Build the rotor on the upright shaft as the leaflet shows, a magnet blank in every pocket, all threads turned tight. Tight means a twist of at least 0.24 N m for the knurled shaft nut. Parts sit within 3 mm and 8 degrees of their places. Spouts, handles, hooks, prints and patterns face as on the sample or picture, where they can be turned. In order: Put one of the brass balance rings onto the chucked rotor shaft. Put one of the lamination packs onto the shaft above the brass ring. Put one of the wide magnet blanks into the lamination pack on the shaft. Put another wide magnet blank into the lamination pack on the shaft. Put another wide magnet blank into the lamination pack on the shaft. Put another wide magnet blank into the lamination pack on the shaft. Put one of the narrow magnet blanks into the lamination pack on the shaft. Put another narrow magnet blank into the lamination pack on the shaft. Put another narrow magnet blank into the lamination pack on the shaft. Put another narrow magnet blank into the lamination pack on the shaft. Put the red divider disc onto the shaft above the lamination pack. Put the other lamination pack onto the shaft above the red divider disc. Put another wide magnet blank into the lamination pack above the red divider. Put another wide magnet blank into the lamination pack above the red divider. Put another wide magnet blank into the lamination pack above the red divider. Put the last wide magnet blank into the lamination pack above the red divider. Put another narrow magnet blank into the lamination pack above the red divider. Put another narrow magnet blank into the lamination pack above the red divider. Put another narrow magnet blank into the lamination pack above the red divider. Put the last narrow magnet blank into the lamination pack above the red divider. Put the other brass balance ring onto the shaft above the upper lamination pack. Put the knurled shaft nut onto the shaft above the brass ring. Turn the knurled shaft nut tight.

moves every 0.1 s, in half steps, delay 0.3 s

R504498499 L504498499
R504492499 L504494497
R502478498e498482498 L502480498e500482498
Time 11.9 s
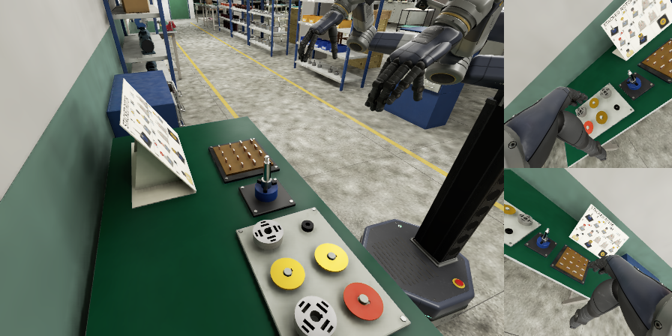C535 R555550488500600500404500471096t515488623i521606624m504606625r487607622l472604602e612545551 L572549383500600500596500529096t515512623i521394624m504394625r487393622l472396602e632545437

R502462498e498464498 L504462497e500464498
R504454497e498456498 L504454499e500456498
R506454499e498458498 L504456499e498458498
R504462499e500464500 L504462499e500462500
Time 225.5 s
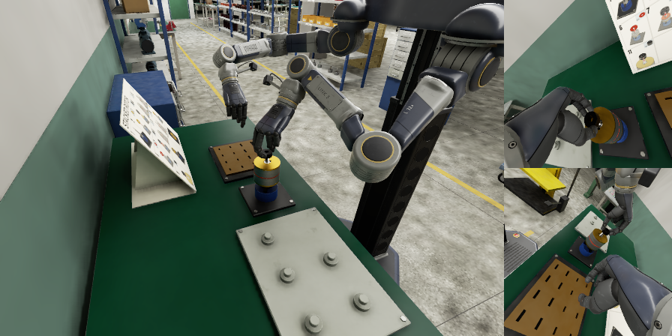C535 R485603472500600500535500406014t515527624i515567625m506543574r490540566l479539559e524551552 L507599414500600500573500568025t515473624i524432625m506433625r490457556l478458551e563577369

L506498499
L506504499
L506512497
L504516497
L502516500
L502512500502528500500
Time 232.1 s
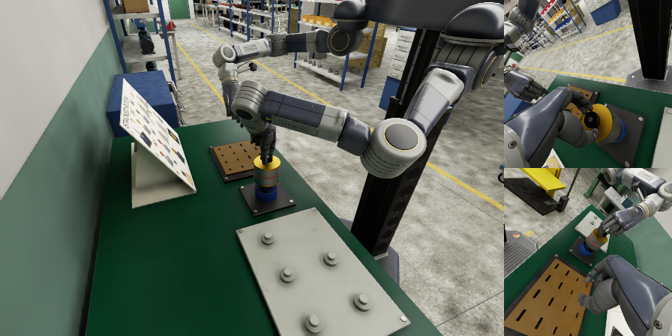C535 R485603472500600500535500406014t515527624i515567625m506543574r490540566l479539559e524550552 L507603414500600500483500402037t515479624i524427625m507428625r490460562l479461557e567566357

L502498502500400500500e536528494
L502498500500402500500r500499501
L502498500500400500500
L502498500500398500500
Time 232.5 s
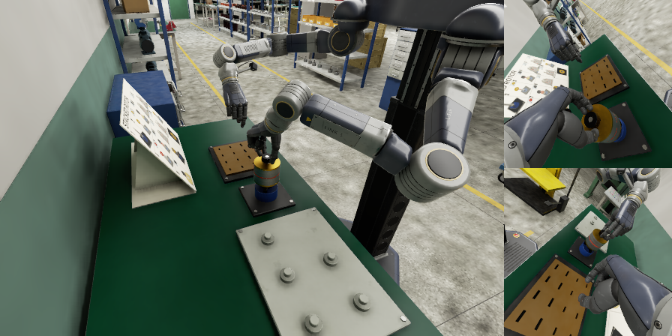C535 R485603472500600500535500406014t515527624i515567625m506543574r490540566l479539559e524551552 L507603413500600500559500419037t515479624i524427625m507428625r490460565l478461559e581573348

L500500502500396500500
L500500500498392500500t500498500i500501500m500501500e437506557
L500500500498388498500t500495500i500504500m500504500
L502500500498390498500e424498582
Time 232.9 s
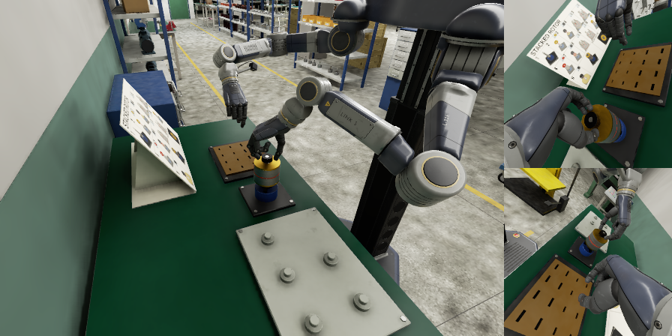C535 R485603472500600500535500406014t515527624i515567625m506543574r490540566l479539559e524551551 L507603414500600501598500480037t515479624i524427625m507428625r490460566l478461560e581578351

L504500499498424498500t500501500i500504500m500504500
L504498499498472500500t499500500i500501501m500500501
L504500497500530498500t501486497i499504499m499505498r500500499l501500499
L504502497500580498500t503469490i498512496m499513495r500500497l501500497e548496437
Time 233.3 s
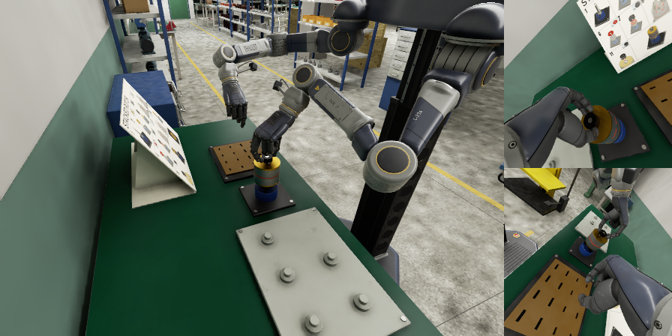C535 R485603472500600500535500406014t515527624i515567625m506543574r490540566l479539559e524551551 L507603414500600501582500557031t515477624i524430625m507431625r490460566l478461560e567580366

L503500495500606500500t505459481i498519493m499519491
L503500495500612500500t503462482i498517494m500518492r500500497l501500497e571492425
L501500496500610502500t501463484i498518494m500518493r500500497
L499498496500606502500t499466486i498517495m500517494l500500498
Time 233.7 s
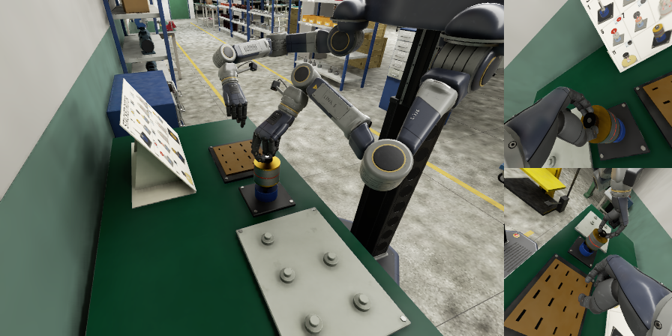C535 R485603472500600500535500406014t515527624i515567625m506543574r490540566l479539559e524550551 L507603414501600501590499544025t516473624i523434625m506432624r490460564l479461558e570579363

L499498496500602500500t499470488i499514496m499514495r499500497l500500498
L499500496502598500500t497477492i499510497m499511496l500500498
L500500498502598502500t496485496i499506499m500507498r500499497l500499498
L498500498502602502500t495490497i499503499m500505499l500499498
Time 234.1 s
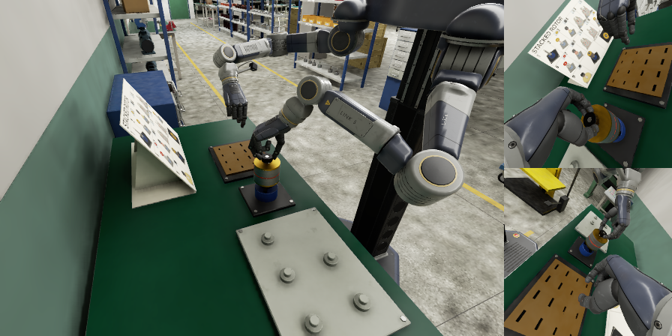C535 R485603472500600500535500406014t515527624i515567625m506543574r490540566l479539559e524551551 L508603414501600500594499466024t518472624i524434625m507433625r491460561l479461555e582577350

L498500498502608500500t495494498i499501499m500503499r500499498l500499498
L498500498500610500500r499499499e427460537
L498500498502612502500t497495499i500502500m500503499r500499500
L498498500502614502500t500499500i500501500m500501500r500500501l500500501
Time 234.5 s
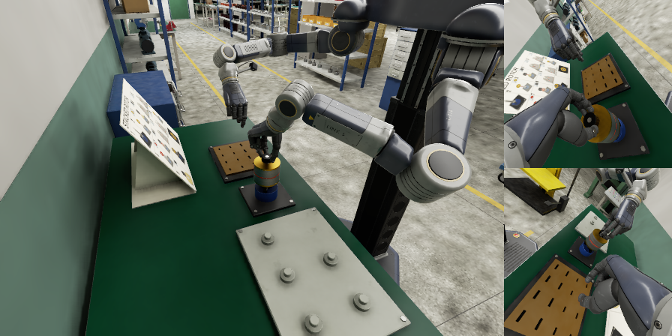C535 R485603472500600500535500406014t515527624i515567625m506543574r490540566l479539559e524551551 L508603414500600500546499411025t516473624i524434625m506432625r490459558l479460552e579573349

L498498502502600500500t500501500i500500501m500499500e425450563
L500498502500558500500t500502500i500498500m500498500
L502498500500506500500t499503500i500497500m500496500
L504498499500448500500t499503500
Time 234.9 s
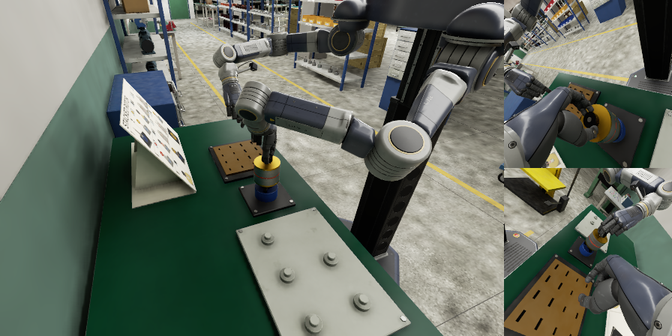C535 R485603472500600500535500406014t515527624i515567625m506543574r490540566l479539559e524550551 L507603413500600500467500406027t517474624i524432625m506431625r490458557l478459552e563564359

L504498497500406500500t500503500
L504498497500392500500t499502500i500499500r500501504l501502503e578544442
L504498499500390500500i500499500
L502498502502392500500l501502503e570528460
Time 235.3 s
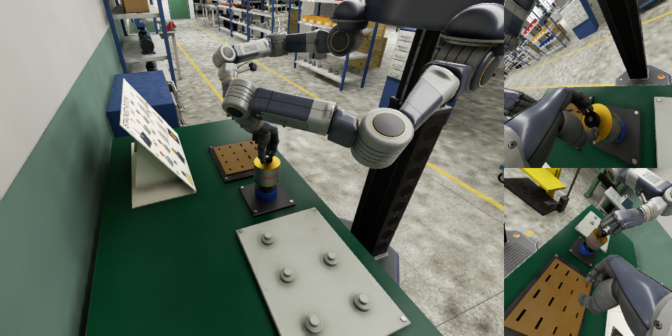C535 R485603472500600500535500406014t515527624i515567625m506543574r490540566l479539559e524551552 L507603414500600500459500409034t517478624i524429625m506428625r490459558l478459552e561563360

L502498502502394500500t499500500i500499500r500500502l500500502e557530476
L502498502500398500500r500500502l500500502
L502498502500400500500r500500502
L502498502500402500500r500500502l500500502
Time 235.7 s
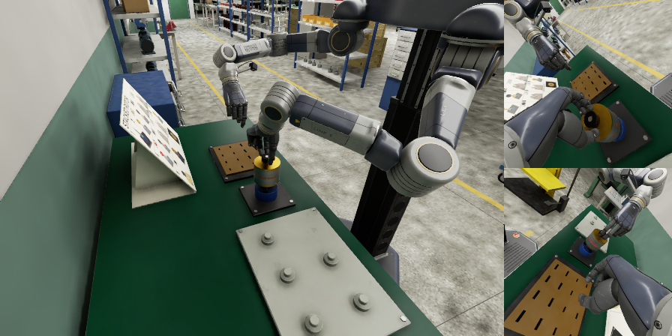C535 R485603472500600500535500406014t515527624i515567625m506543574r490540566l479539559e524550552 L507603413500600500538500408037t516479624i524428625m506427625r490460561l479461556e578571349

L502500500500400500500r500500502
L502500500500396500500r500500502
L500500500500390500500i500501500l501500501
L500498500498388500500t500495500i500505500m500505500e427506571
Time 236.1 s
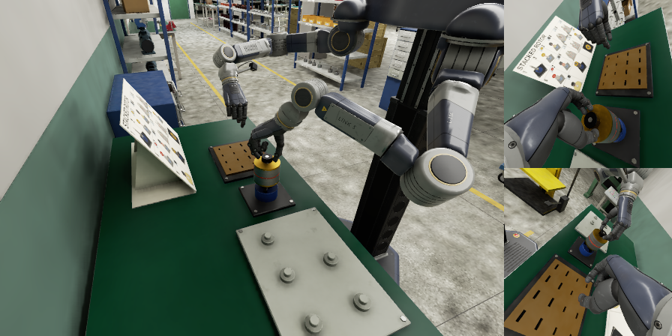C535 R485603472500600500535500406014t515527624i515567625m506543574r490540566l479539559e524551552 L507603414501600500591499458037t515479624i524427625m506427625r490460564l478461558e583576349

L502498498498388498500
L502498500498416498500t500496500i500505500m500505500
L502500500498462500500t501496500i499501500m500501500
L504500497498520500500t502482495i499508498m500508497r500500498l500499498e507494483
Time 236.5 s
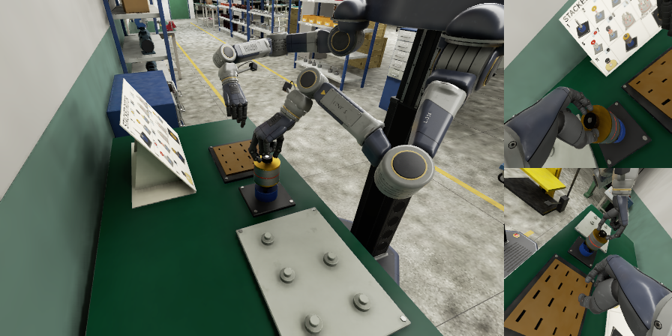C535 R485603472500600500535500406014t515527624i515567625m506543574r490540566l479539559e524551551 L507603414500600501593500536034t515478624i524429625m506429625r490460566l479461559e572579360

L504502497500572498500t504467487i498515495m499515493r500500497l500500497
L503500495500602498500t503464484i498517494m499517492l501500497e564492422
L503500495500612500500t502466486i498517494m500518493r500500497l501500497
L501500496500610502500t500468488m500516494r500500497
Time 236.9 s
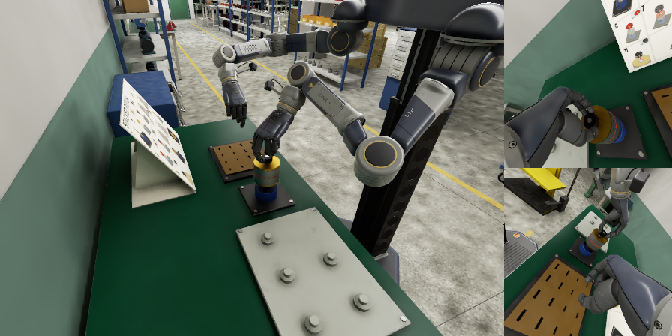C535 R485603472500600500535500406014t515527624i515567625m506543574r490540566l479539559e524551551 L507603414499600500579500562026t516474624i523434625m506432625r490460565l479461559e566579367

L501500496500606502500t499471489i497515495m500515494r500500497l500500498e549482451
L499500496500602500500t498479493i498510497m500510496r500500497l500500498
L499500496500600500500t496485496i498507499m501507498l500499498
L499500496502598502500t496489497i499505499m501505499r500499497l500499498e486470490
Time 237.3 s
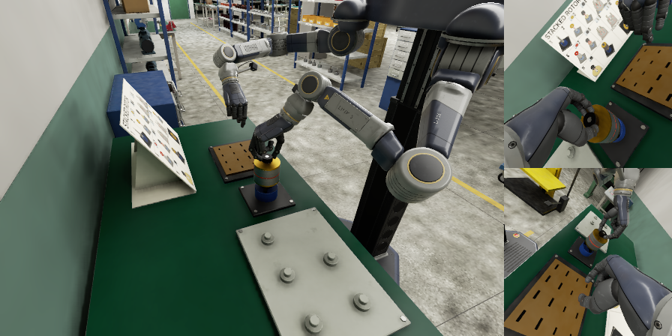C535 R485603472500600500535500406014t515527624i515567625m506543574r490540566l479539559e524551551 L507603414501600500600499498024t518472624i524434625m506433624r490460562l479461555e580578352

L499500496502600502500t496491498i499504499m500504499
L499500496502602500500t496493498i500503499m500503499l500499499
L498500498502606500500t496490498i499505499m500506499r499499499
L498500498502610500500t498489497m500506498e421462550
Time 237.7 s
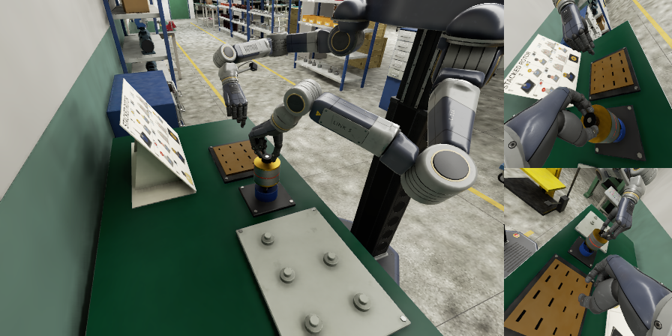C535 R485603472500600500535500406014t515527624i515567625m506543574r490540566l479539559e524551551 L508603414501600499565499424025t516474624i524434625m507433625r491460558l479460552e582572347

L498500498502612502500t499496499i499502499m500502499r500499500
L498500500502608502500t500501500i500499500m500499500r501501500l500501500
L498498502500572500500t500503500i500498500m500498500
L500498502500528500500t499504500i500497500m500497500
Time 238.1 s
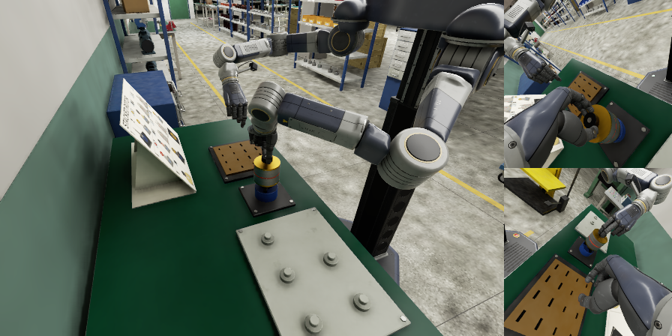C535 R485603472500600500535500406014t515527624i515567625m506543574r490540566l479539559e524551551 L508603414501600500504500400026t516474624i524434625m507432625r490459557l479459551e569566354

Lt499503500i500497500m500496500
hold
Li500498500r499500503l500500502
Lr499501504l501501505
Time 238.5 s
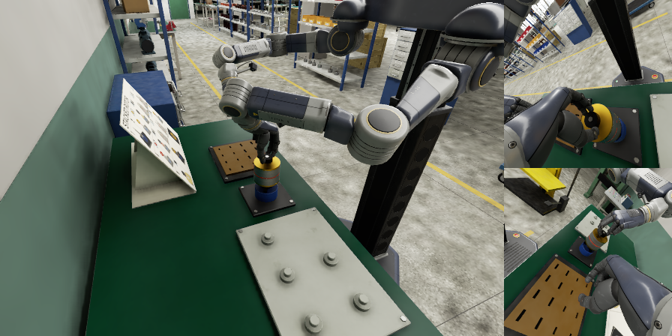C535 R485603472500600500535500406014t515527624i515567625m506543574r490540566l479539559e524551551 L507603414500600500444500417032t517477624i524431625m507430625r491460557l478460551e558560364

L502500500500480500500t499500500r499499505l501501504e510502486
L502500500500436500500r500500505l500500502
L504500497500402500500t499500500r500500504l500500502e569536438
L506498497500390500500r500500502
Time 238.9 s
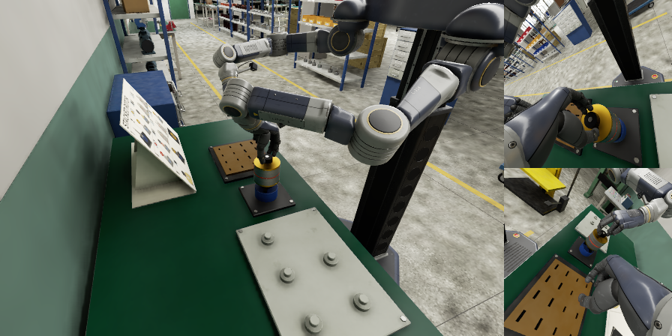C535 R485603472500600500535500406014t515527624i515567625m506543574r490540566l479539559e524550552 L507603414500600500444500417036t516479624i524428625m507427625r490460559l478461554e558560364

L504498497500390500500r500500502l500500502
L502498500500392500500l500500502e566524460
L502498502502396500500e554538483
L503498504502398502500l501500501e539552506
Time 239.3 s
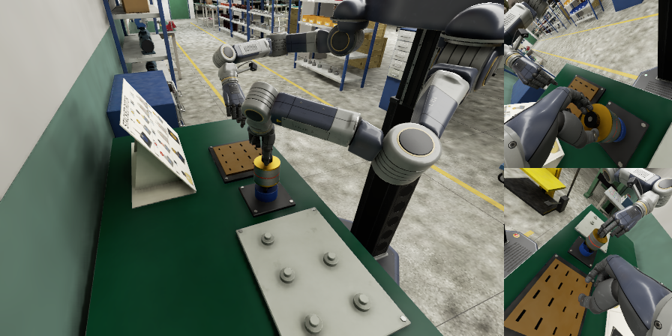C535 R485603472500600500535500406014t515527624i515567625m506543574r490540566l479539559e524550552 L507604413500600499503499400037t515479624i524428625m507427625r490460564l479461557e571566352

L502498502500398502500
L502498500500398500500
L502500500500398498500
L502500500498394498500
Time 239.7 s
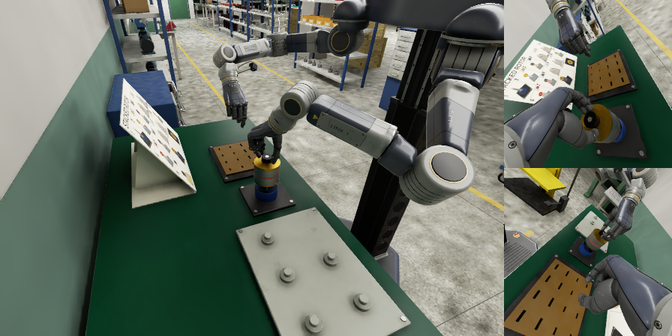C535 R485603472500600500535500406014t515527624i515567625m506543574r490540566l479539559e524551552 L507604414500600500573500432037t515479624i524428625m507427625r490460566l479461559e583575348

L500500500498390500500t500497500i500503500m500503500
L500500500498388500500t500495500i500505500m500505500e427504573
L502502500498392498500
L504500499498428498500t500498500i500501500m500501500
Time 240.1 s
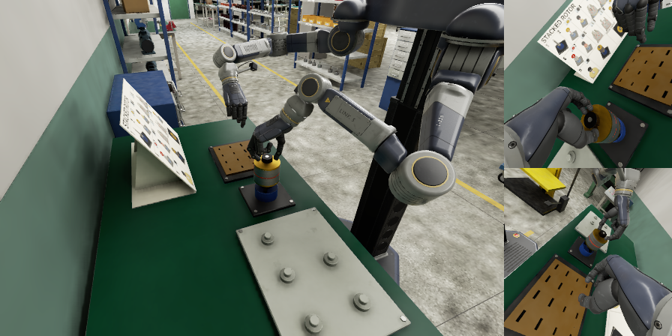C535 R485603472500600500535500406014t515527624i515567625m506543574r490540566l479539559e524551551 L507603414501600501600499501037t515479624i524428625m507427625r490460566l479461559e578580355

L504500499498478498500t502485496i499506498m499505498r500500498l500500499
L504500497498536498500t503471490i498513496m499513495r500500497l500500498e517494469
L503500495500584498500t505462484i498517494m499519492r500500497l500500497
L503498495500608500500t504464484r500500497e568494422
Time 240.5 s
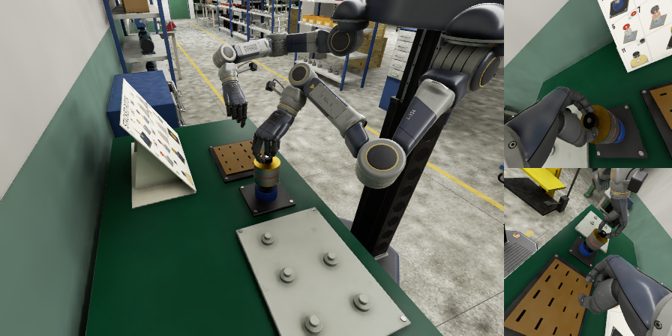C535 R485603472500600500535500406014t515527624i515567625m506543574r490540566l479539559e524551551 L507603414499600501575500566029t514476624i524432625m507431625r490460566l479461559e566581369

L501500496500612500500t502463484i498518494m499518492r500500497l501499498
L502500498500608500500t501467486i497516495m500517493r500500497l501499498
L502498498500604502500t499471489i498513496m500514495r500500497l501499498e541478455
L499500496502604502500t498478493i498510498m500510497l500500498
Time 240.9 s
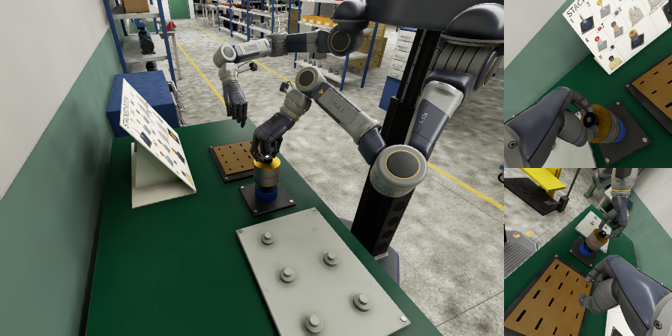C535 R485603472500600500535500406014t515527624i515567625m506543574r490540566l479539559e524551551 L507604414501600500594499533024t517473624i524434624m506433624r490460563l479461556e575580358

L499500496502602500500t497483495i499507498m500508497r500499497l500500498
L499500496502604500500t497488497i499505499m500506498l500500498
L497500496500606502500t496491498i500504499m500504499l500499498
L498500498502608502500m500505498r499499499
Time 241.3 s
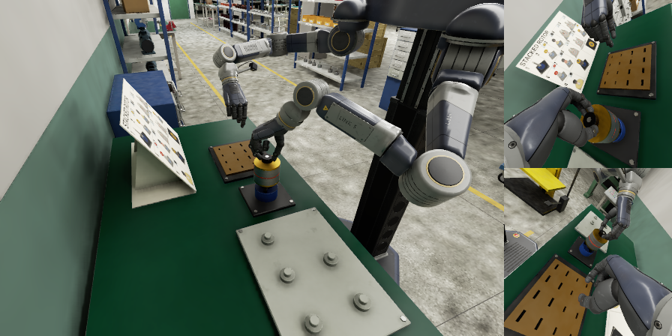C535 R485603472500600500535500406014t515527624i515567625m506543574r490540566l479539559e524551551 L508604414501600500585499447024t517473624i524434625m506433625r490460559l479460553e583576349

L500500498502610500500t497484496i499507499m500508498r499498499l500499500
L498500498502612500500t498491498i499504499m500505499r500499500e418454552
L498500500500614502500t500499500i500501500m500501500r501501501l500501500
L498498500502592502500t500502500i500499500m500499500
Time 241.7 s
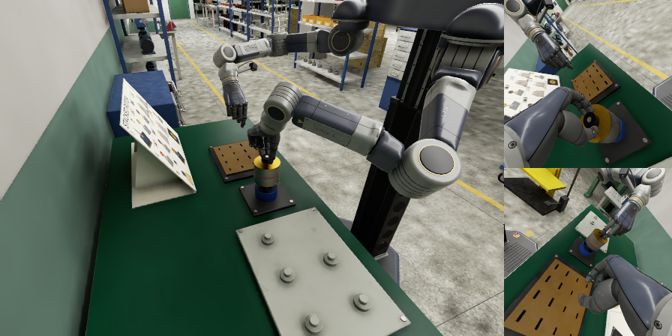C535 R485603472500600500535500406014t515527624i515567625m506543574r490540566l479539559e524551551 L508604414500600500524500403026t516474624i524434625m506432625r490459557l479459551e575571351

L500498502502548500500t499503500i500498500m500498500r500501500
L502500500500494500500t499504500i500497500m500496500
L504500497500440500500e540520459
L506498497500404500500
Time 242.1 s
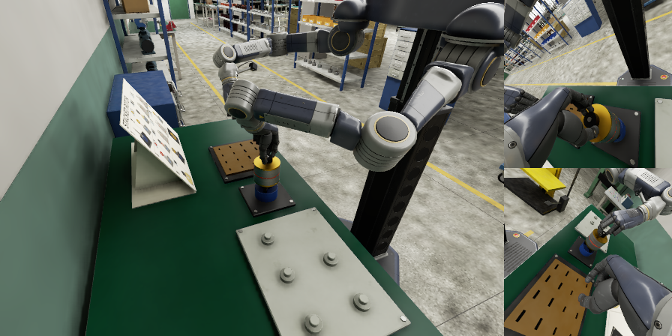C535 R485603472500600500535500406014t515527624i515567625m506543574r490540566l479539559e524550551 L507604414500600500450500414028t517475624i524432625m506431625r491459557l478460551e559562363

L506498499500390500500i499499500r500500503l501500502
L502496500500388500500t499501500i499498500r500501504l501501505e575538453
L502498502502392500500l500501504
L503500504502394500500r500500505e555546491
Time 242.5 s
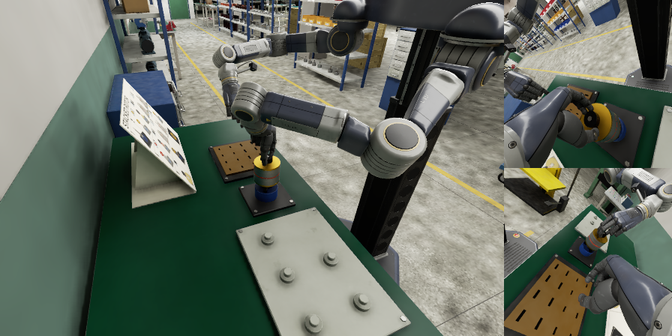C535 R485603472500600500535500406014t515527624i515567625m506543574r490540566l479539559e524551552 L507604413500600500482500402035t516479624i524429625m506428625r491459557l478460551e566566356

L503498504500394500500l500500502e540566520
L502498500500394500500r499499503
L502498500500394500500r499500502
L502498500500394500500l500500502
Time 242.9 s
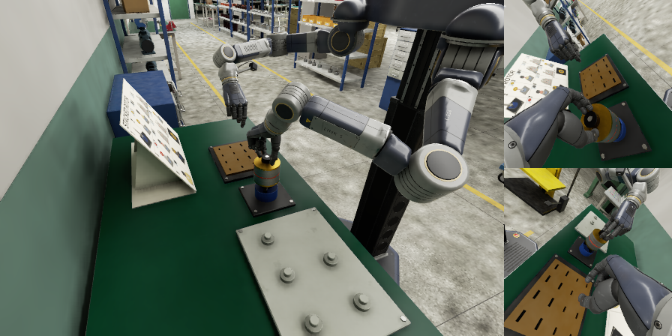C535 R485603472500600500535500406014t515527624i515567625m506543574r490540566l479539559e524551552 L507604413500600500551500414037t515479624i524427625m506427625r491460561l478461555e581575349

L502500500498394498500r500500501
L502502500498392498500t500495500i500504500m500504500l500500502e436498553
L502500500498390498500i500505500m500505500
L502500500498396498500t500495500i500505500m500505500e429490571
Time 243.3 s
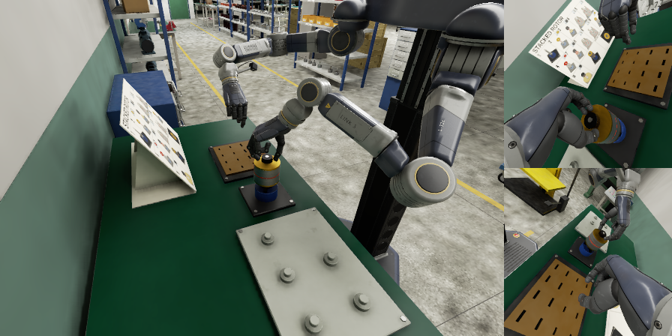C535 R485603472500600500535500406014t515527624i515567625m506543574r490540566l479539559e524551551 L507603414500600501599500485037t515480624i523427625m506427625r490460565l478461558e582584356

L502500502498434498500t501495499i500501499m500501499l501500500
L502498500498484498500t502483495i499506498m499507497r500500498l501500498
L504500497498542498500t503471490i499512496m499513494r500500497
L503500495500586500500t504465485i498516495m499518492r500500497l501500497e554500434
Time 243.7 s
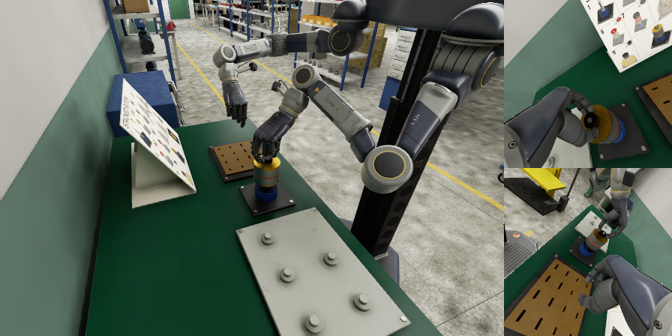C535 R485603472500600500535500406014t515527624i515567625m506543574r490540566l479539559e524551551 L507604414500600501585499552030t514477625i523431625m506431625r490460566l478461559e569584369

L503498495500608500500t503465485r500500497
L501498496500612500500i498516495m500518493r500500497l501500498
L501498496500612500500t500467486m500517493r500500497l500500498e553484442
L501498496500608502500t499471489i499514496m500514495r500500497l500500498
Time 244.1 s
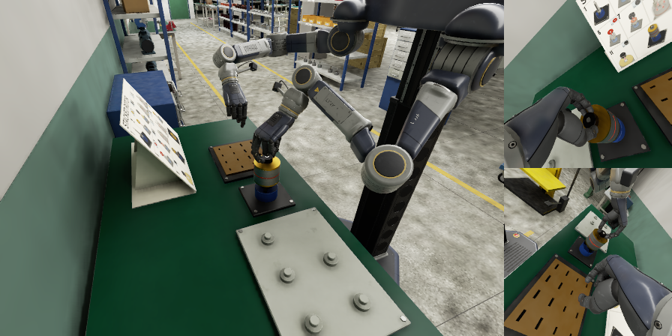C535 R485603472500600500535500406014t515527624i515567625m506543574r490540566l479539559e524551551 L507604414501600501591499541024t516473624i523434624m506433624r490460563l479461557e572583364

L499500496502606502500t498478493i499510498m500510497l500499498
L499500496502604502500t497483495i499507498m500508497r500499497l500499498
L500500498502604502500t496488497i499505499m500506498l500499498
L500500498500606500500t496492498i499503499m500504499
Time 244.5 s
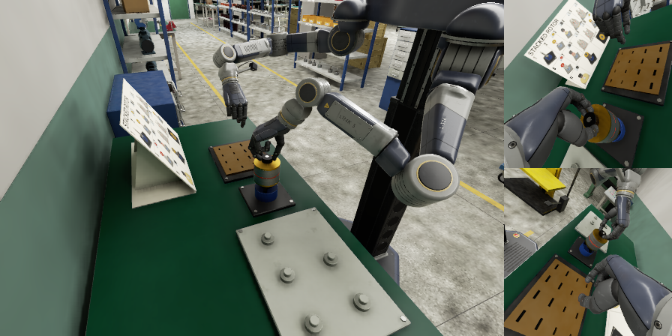C535 R485603472500600500535500406014t515527624i515567625m506543574r490540566l479539559e524551551 L508604414501600500592499461024t517473624i524434625m506433624r490460560l479461554e583581352

L498500498500610500500t496492498m500505499r500499499l500499499
L498500498502612502500t497487497i499505499m500507498
L500500498502612502500t498494499i500503500m500503499e417448548
L498500500502612500500t500501500i500501500m499500500r500501500l500501500
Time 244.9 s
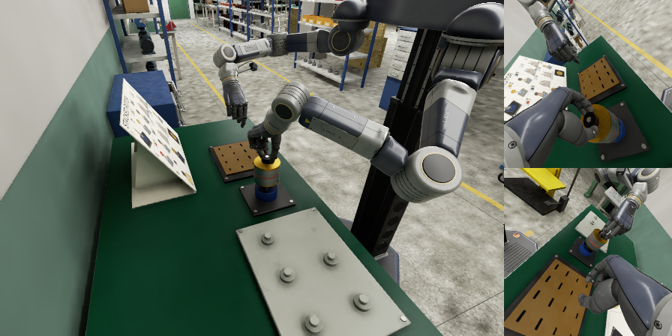C535 R485603472500600500535500406014t515527624i515567625m506543574r490540566l479539559e524551551 L508604414501600500548500412026t516474624i524434625m506432625r490459557l479460552e578575352

L498498500502584500500t500502500i500499500m500499500
L500498502502540500500t499503500i500498500m500497500
L504498499500512500500t499503500i500497500m500496500
hold
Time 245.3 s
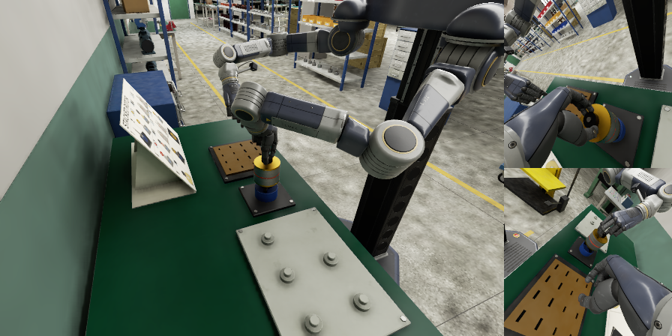C535 R485603472500600500535500406014t515527624i515567625m506543574r490540566l479539559e524551551 L507604413500600500459500409027t517474624i524433625m506431625r490459557l478459551e562565361

Lm500499500
Li500499500r500500503l501501502
L502498502500490500500t499501500i499499500r500501504l501501505
L502500500500450500500r500500507e533520466
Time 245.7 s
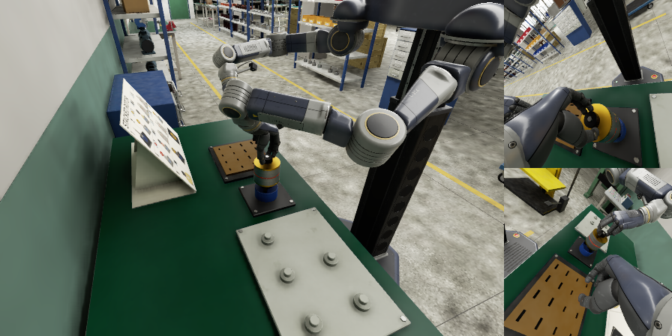C535 R485603472500600500535500406014t515527624i515567625m506543574r490540566l479539559e524550552 L507604414500600500444500417034t516478624i524429625m506428625r490460557l478460551e558563365

L502500498500410500500i500499500
L504500497500390500500i500499500l500500502
L504498497500388502500r500500502l500500502e581544450
L504498499500392500500
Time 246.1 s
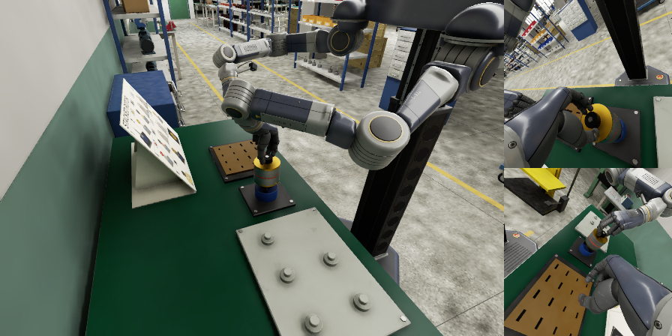C535 R485603472500600500535500406014t515527624i515567625m506543574r490540566l479539559e524551552 L507604414500600500457500410036t515479624i524428625m506428625r491460561l479461556e561564362

L504498501502394500500l500500502
L503498504502394500500e545548505
L502498502500394500500
L502498500500394500500
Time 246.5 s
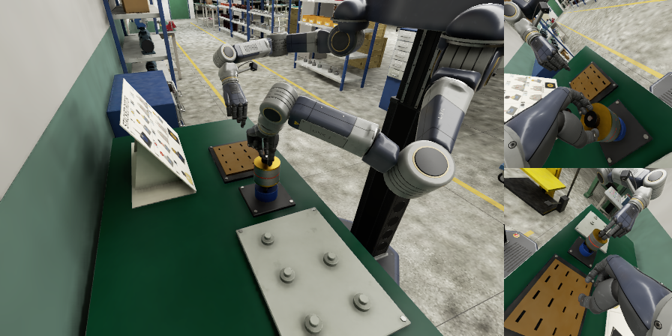C535 R485603472500600500535500406014t515527624i515567625m506543574r490540566l479539559e524551552 L507604413500600499536499407037t515479624i524427625m506428625r491460565l479461558e577574351

L502500500500394500500
L502500500498394500500
L502500500498392498500t500498500i500502500m500502500e438502551
L500500500500390498500t500495500i500505500m500505500e425488559
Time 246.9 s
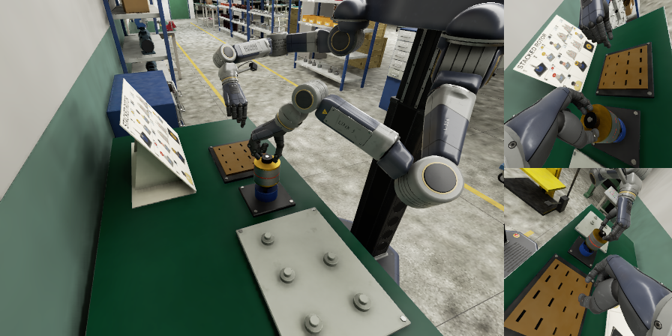C535 R485603472500600500535500406014t515527624i515567625m506543574r490540566l479539559e524550552 L507604414500600501592500460037t515479624i524427625m506428625r491460565l478461559e584582353

L500500500498390498500t500495500i500505500
L504498499498422498500t500499500i500502500m500502500
Lt501487497i499504499m500504498r500500499l501500499
L504500497498524498500t503473491i499511496m500512495r500500497l501500497e509494480
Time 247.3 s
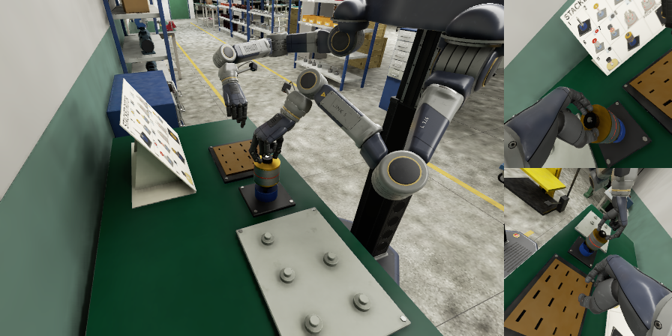C535 R485603472500600500535500406014t515527624i515567625m506543574r490540566l479539559e524551551 L507604414500600502592499538033t515477624i524429625m506430625r491460565l478461559e573584363

L502500498498576500500t503469488i498514495m499515493
L501500496500604500500t503469488m499515494r500500497l501500497e564498424
L501500496500612500500t502467486i498514495m499516493r500500497
L502498498500612500500t501468487i499514496m500515494l500500498
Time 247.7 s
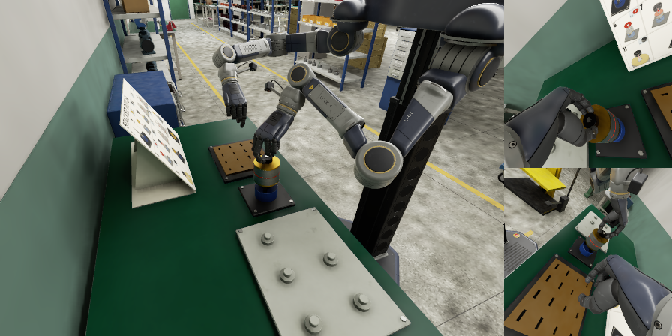C535 R485603472500600500535500406014t515527624i515567625m506543574r490540566l479539559e524551551 L507604414500600501576499565026t515474624i523433625m506431625r491460565l479461559e568583369

L500500498500610502500t499470488i499514496m500514495r499500497l500500498e540478451
L500500498502606502500t499473490i499512496m500512495l500500498
L500498498502604502500t498477492i499509497m500510496r500499498l500499498
L500500498502604502500t497482494i499507498m500507497r500499498l500499498
